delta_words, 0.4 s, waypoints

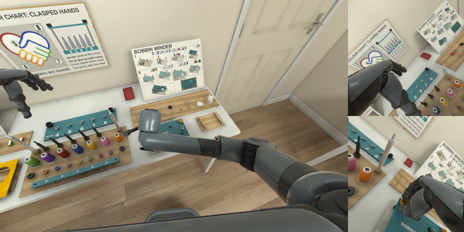R -130 575 374, 0 100 0, -32 0 95, 16, tips 17 32 123, 25 65 124, 6 64 123, -13 40 65. L -435 322 318, -1 100 0, 9 0 -100, 96, tips 17 13 122, 29 -106 123, 6 -107 125, -18 -107 121. Base. Head -5 52. Camera 645, 0 79 62, 100 0 0

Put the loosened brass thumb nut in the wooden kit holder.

R up 4 close 16t503528489i499484495m500487495r500500495 L right 0 B500500500 E499500
